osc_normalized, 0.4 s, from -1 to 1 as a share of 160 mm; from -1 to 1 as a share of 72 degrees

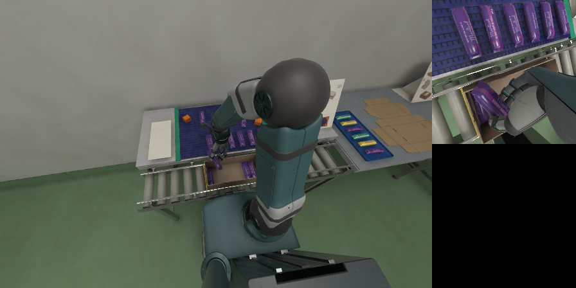R 357 128 962, -41 48 -77, 34 -70 -62, 29, tips 15 24 124, 21 67 126, 4 69 125. Base. Head -7 56. Camera 10 164 1610, 56 -7 -83, -12 -99 0

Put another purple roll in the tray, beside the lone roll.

[-0.165, -0.116, -0.203, -0.069, 0.083, -0.220, 0.70, 0.000, 0.000, 0.000, 0.000, 0.000, 0.000, 0.000, 0.000, 0.000, 0.000, 0.000, 0.000, 0.000, 0.000]
